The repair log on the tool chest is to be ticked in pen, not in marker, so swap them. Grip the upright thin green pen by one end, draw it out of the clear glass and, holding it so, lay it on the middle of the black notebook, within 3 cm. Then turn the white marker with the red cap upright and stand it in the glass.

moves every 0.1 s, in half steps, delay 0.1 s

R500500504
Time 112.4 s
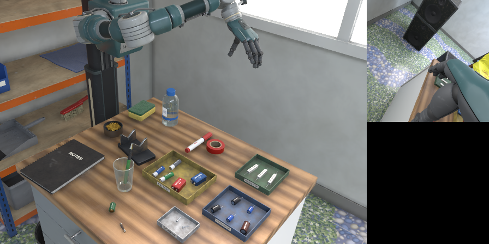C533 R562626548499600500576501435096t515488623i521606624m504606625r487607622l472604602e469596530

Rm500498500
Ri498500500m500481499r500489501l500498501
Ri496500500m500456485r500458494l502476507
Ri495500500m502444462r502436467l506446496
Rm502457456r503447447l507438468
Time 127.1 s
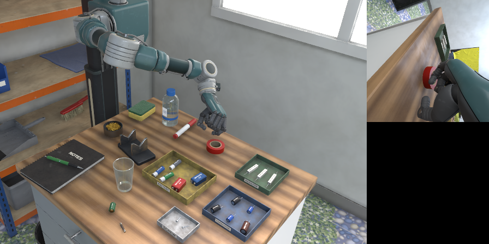C533 R532682512463582456577500436015t517526606i517568608m506544574r490540566l478539560e458611519

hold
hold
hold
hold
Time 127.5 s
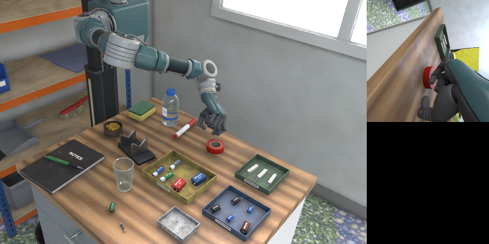C533 R532682512463582456577500436015t517526606i517568608m506544574r490540566l478539560e458611519

hold
R497492510t500498500i500502500
R489486521498498500500t499492501i499508500
R473486544494494502500t498491501
R458494565492490505500
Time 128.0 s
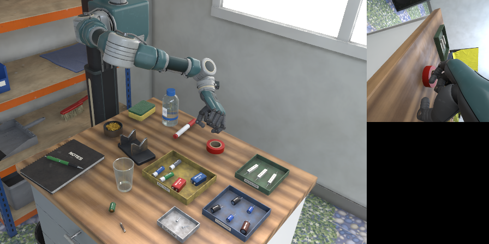C533 R531681514463582455577500436022t517522607i517573608m506544574r490540566l478539560e458610519

R453502577492488506500t500498500
R455506575492488506500
R462508561494490506500
R473508542496494504500
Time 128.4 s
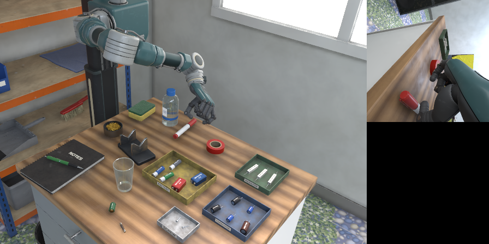C533 R522681528465578448582499443027t516518607i516576608m506544574r490540566l478539560e458608519

R485506523
hold
hold
hold
R500512504t500505500i500495500
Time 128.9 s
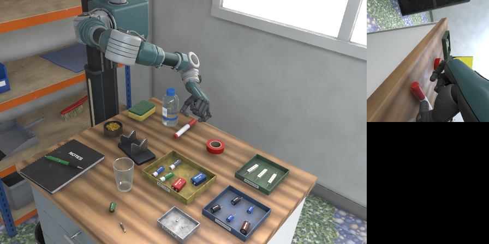C533 R519682532465577447583500445027t517518607i516576608m506544574r490540566l478539560e460608520

R498524504
R498528504i500495500
R498522504498500502500i500496500
R498512504
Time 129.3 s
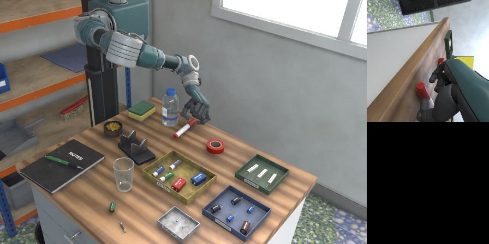C533 R519686532464577447583500444021t517522607i517571608m506544574r490540566l478539560e460610520

Rt500501500i500498500
Rt500500499i500497499
Ri500499500
Rt500500499i500499499
Rt500502500i500498500
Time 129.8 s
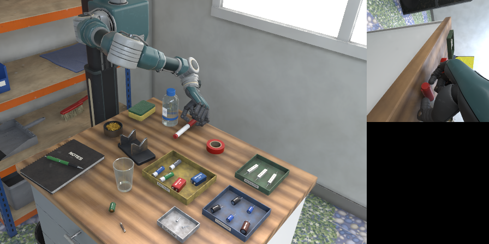C533 R519687532464576446583500444018t516523606i517568608m506544574r490540566l478539560e461611521

Rt501504500i501495500
Rt501504500
Rt501504500i501495500
Rt500504500i500495500
Ri500495500
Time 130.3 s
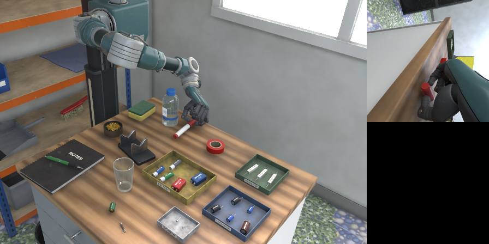C533 R519687532464576446583500444011t517527606i518563608m506544574r490540566l478539560e461611521

Rt500503500i500495500
Rt500499500i500499500
Rt501502499i501498498m500500499r500500499l501500499
Rt501505498i501496497m500500497r500500497l501500497
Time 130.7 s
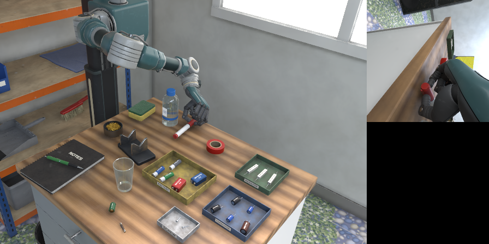C533 R519687532464576446583500444007t517529607i518559608m506544574r490540566l478539560e461611521

Rt501506498i501495497
Rt500506497i501493497m500500497r500500497
Rm500500497r500500497l501500497
Rm500500497
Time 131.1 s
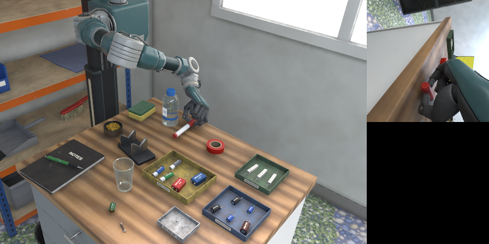C533 R519687532464576446583500444006t519531607i518560608m506544571r490540563l479539557e461611521

Rm500500497r500500497
R500498502m500500497r500501497l500500498
R506484498500500498500
R513462491502500496500m500500497r500501497l500501498
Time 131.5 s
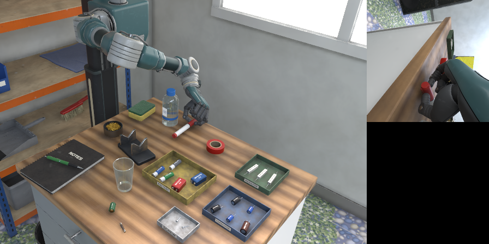C533 R519687532464576446583500444006t519531607i518560608m506544567r490540560l479539554e461611521

R521432479507504490500
R520412467515510481500
R513404451520512475500t498505497m500501498r500501499l500501499
R500410444522514473500
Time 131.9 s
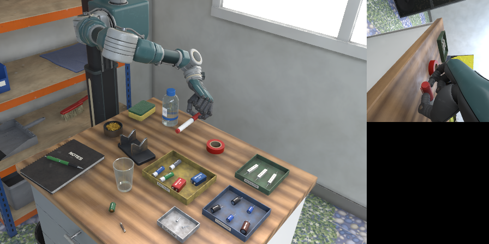C533 R523676528468581451581498442005t519531607i518560608m506544564r490541557l479540552e456605518

R486420437522514471500
R476430433522514471500r499501499l500501499
R465440428522514471500
R457448429522514471500
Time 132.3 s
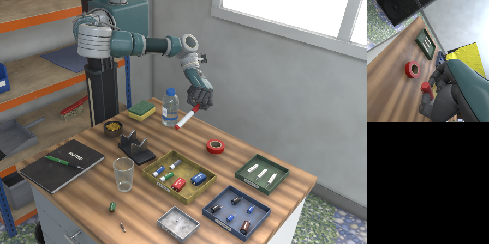C533 R521660516481593468574492433006t518532607i518560608m506545563r490542556l478541551e437601512

R451452427520514471500
R449454427522514471500
R447458425522514471500
R445460423522514471500
